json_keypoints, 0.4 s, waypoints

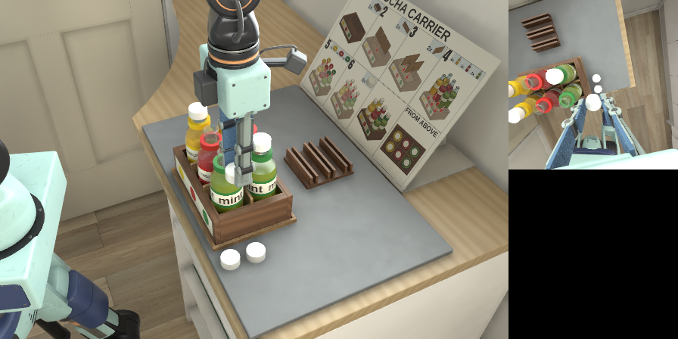R 401 14 219, 0 0 -100, 31 -95 1, 33. Base. Camera 355 -557 738, 9 73 -68, 99 -12 0
{"arm": {"points": [400.5, 14.3, 338.8, 392.4, 38.7, 218.7, 408.9, -11.2, 219.0]}, "base": [0.0, 0.0, 0.000]}

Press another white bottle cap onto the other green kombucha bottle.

{"arm": {"points": [390.7, 77.7, 348.6, 384.0, 97.1, 228.7, 396.6, 58.8, 228.6]}}
